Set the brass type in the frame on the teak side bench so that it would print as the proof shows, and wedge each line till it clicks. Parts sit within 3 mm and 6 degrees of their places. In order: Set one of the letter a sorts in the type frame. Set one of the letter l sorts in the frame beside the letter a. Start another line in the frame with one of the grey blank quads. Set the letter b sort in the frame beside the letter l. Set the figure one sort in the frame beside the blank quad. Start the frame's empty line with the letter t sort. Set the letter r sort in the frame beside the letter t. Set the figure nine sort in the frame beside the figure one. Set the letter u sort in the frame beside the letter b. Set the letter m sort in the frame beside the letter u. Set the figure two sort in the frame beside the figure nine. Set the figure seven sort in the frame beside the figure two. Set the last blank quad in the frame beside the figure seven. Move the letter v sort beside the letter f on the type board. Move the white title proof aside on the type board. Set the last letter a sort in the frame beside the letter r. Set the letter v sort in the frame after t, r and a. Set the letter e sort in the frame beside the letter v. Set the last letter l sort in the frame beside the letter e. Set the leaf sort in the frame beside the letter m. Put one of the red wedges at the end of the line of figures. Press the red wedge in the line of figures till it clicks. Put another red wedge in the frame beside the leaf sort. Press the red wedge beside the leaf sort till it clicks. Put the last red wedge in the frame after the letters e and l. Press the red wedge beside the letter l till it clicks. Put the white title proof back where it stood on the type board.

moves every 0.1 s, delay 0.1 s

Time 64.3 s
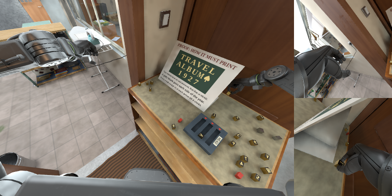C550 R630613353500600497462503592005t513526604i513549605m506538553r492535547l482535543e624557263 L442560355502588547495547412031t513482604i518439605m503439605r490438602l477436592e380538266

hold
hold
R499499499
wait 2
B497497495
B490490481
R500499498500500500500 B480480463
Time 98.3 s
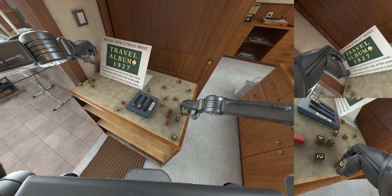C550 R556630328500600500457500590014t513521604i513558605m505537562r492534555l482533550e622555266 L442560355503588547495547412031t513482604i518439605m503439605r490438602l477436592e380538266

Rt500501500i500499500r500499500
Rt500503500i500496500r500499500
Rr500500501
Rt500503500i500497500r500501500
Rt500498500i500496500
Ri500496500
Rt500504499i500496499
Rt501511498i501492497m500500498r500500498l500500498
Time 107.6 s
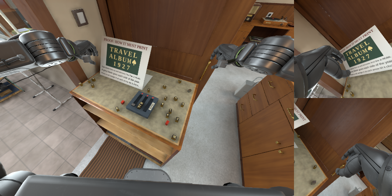C550 R574561348503588547504453588019t512517604i512561605m506536563r491534555l482532550e626541253 L442560355503588547495547412031t513482604i518439605m503439605r490438602l477436592e380538266

Lt500501500i500499500m500501500
Lt500507501i499492501m500507497r500505498l500501500
Lt500517501i497482501m501518483r500516489l502513497
Lt500521500i496479500m501523467r501526472l505527484
Lt500520498i496481497m501516463r502523461l505528469
Lt500513498i498489497r502511467l504517465
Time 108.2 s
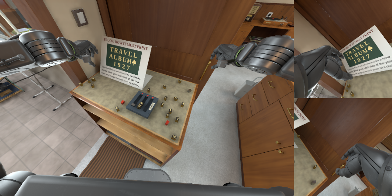C550 R574561348503588547504453588019t512517604i512561605m506536563r491534555l482532550e626541253 L442560355503588547495547412047t512500605i515419606m504461581r491461583l479458583e380538266

Lt500508498m501501490r500502481
Lm500500497r500499493
hold
Lm500500499l501500498
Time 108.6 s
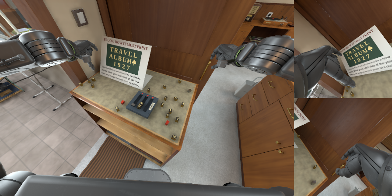C550 R574561348503588547504453588019t512517604i512561605m506536563r491534555l482532550e626541253 L442560355503588547495547412060t512510603i513412604m505463563r491466556l482468553e380538266

Lr500500499
hold
Ll500500499
Lt500496501i499503501l500499498
L508505501498500502500t500488502i499512502
L520513505496500505500t500483501i499517501
L533525509493500507500i500514501
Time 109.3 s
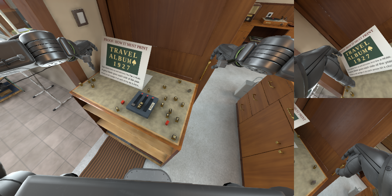C550 R574561348503588547504453588019t512517604i512561605m506536563r491534555l482532550e626541254 L443561355502589546495546411050t512504604i512419605m505463563r491466555l482467550e382536268

L543536512492500509500t500489500i500511500
L549544513491501509500t500489500i500512500e543484552
L551549514492501510500t500492500e549488554
L552551514492501510500i500505500
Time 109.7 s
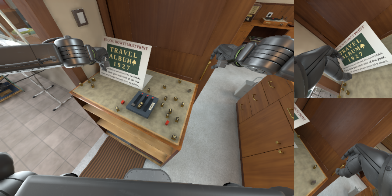C550 R574561348503588547504453588019t512517604i512561605m506536563r491534555l482532550e626541253 L456573359493592538491537408026t512488605i512435606m505463563r491466555l482467550e394531284

L552551515492500511500t500497500i500502500
L552551516491500512500t500497500
L553551516491500513500i501506499m500500499e572510547
L554551517491500513500t501500500i500501500m500500499e575515541
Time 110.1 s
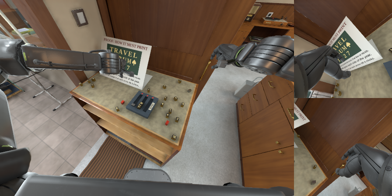C550 R574561348503588547504453588019t512517604i512561605m506536563r491534555l482532550e626541253 L472589364481594528487526404020t512484605i512438605m505463563r491466555l482467550e414532300

L554550517491499514500t500499500m500499500e579522536
L554549517491499514500m500500501e581527529
L554548518491499514500i500499500
L549546516492499513500
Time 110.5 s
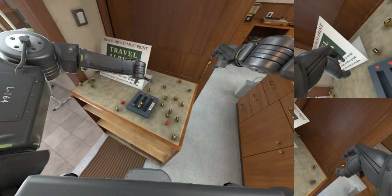C550 R574561348503588547504453588019t512517604i512561605m506536563r491534555l482532550e626541253 L489606370466592518485513402019t513483605i512439605m505463562r491466555l482467550e439539310

L544542514493499511500
L534535511495500509500
L525530508496500508500e544538498
L515521504497500506500e530530498
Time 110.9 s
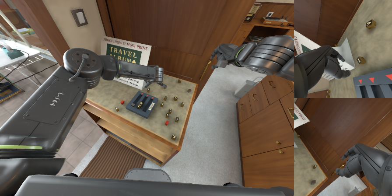C550 R573561348503588547505453588019t512517604i512561605m506536563r491534555l482532550e625541253 L502619374454588509485503401019t513483605i513439605m505464563r491466555l482467550e459551312

L507512502e516520497
hold
hold
hold
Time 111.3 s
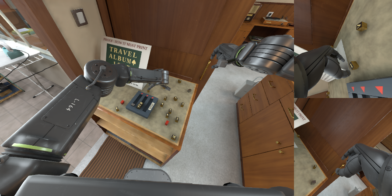C550 R573561348503588547504453588019t512517604i512561605m506536563r491534555l482532550e625541253 L505623375450586507485500401019t513483605i513439605m505464563r491466555l482467550e463556311

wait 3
L498500499
hold
hold
L498499499
hold
hold
L499508498e502512500
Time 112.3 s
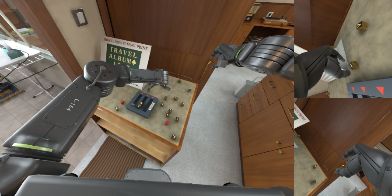C550 R573561348503588547504453588019t512517604i512561605m506536563r491534555l482532550e625541253 L505623375450587508485500401019t513483605i513439605m505464563r491466555l482467550e462556312

L499516498e501519499
L499519498e502523499
L498517499e502521499
L499510499
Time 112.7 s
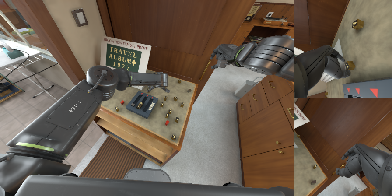C550 R573561348502588547504453588019t512517604i512561605m506536563r491534555l482532550e625541253 L505629375450587507485500401019t513483605i513439605m505464563r491466555l482467550e462562311

hold
hold
Li500501500
Lt500495499i500505499m500500499
Lt500498500i500502500
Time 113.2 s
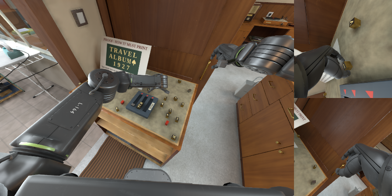C550 R573561348503588547504453588019t512517604i512561605m506536563r491534555l482532550e625541253 L505630375450587508485500401018t513482605i513439605m505464563r491466555l482467550e462563311

Lt500495500i500505500
hold
Lt500496500i500505500m500500501
Lt500496500i500505500
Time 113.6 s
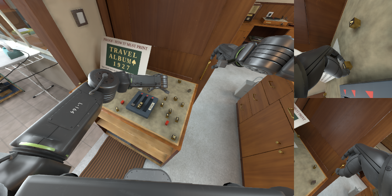C550 R573561348503588547504453588019t512517604i512561605m506536563r491534555l482532550e625541253 L505630375450587508485500401011t513478604i513444605m505464562r491466555l482467550e462563311

Lt500501500i500503500
Lt501495499i501505499m500500499
Lt501489497i502510496m500500498r500500498l500500498
Lt501484495i502514495m500500497
L499494498m500500497r500500497
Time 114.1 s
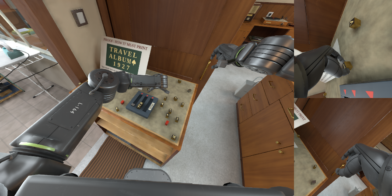C550 R573561348503588547504453588019t512517604i512561605m506536563r491534555l482532550e625541253 L505630375450587508485500401009t513477604i513446605m505464561r491466554l482467549e462563311

L499487498i502514496m500500497l501500498e497499501
L499478499m500500497r500500498
L498473499500501500500t501486496r500500498l501499498
L494470498499508500500i502515495m500500497r500500498l500500498
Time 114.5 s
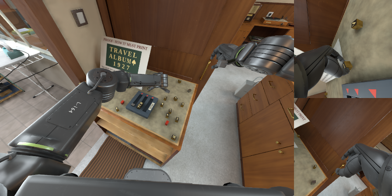C550 R573561348502588547504453588019t512517604i512561605m506536563r491534555l482532550e625541253 L505626375450587508485500401008t513475604i513446605m505463557r492466552l482467547e460561312

L491471496498515500500
L486475494497521500500m500500498r500500498l500500498
L483479492497523499500m500500498r500499498
L482483491496524499500
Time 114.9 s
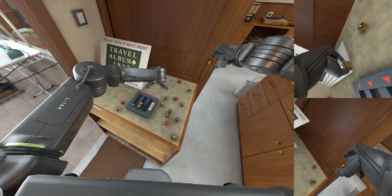C550 R573561348502588547504453588019t512517604i512561605m506536563r491534555l482532550e625541253 L503618374452587514469498405008t513476604i513446605m505463555r492467549l482466545e449555313

L482486490495524499500
L483488490495524499500m500499499r500499499l500499499
L484490489495524498500
L485491489495524497500
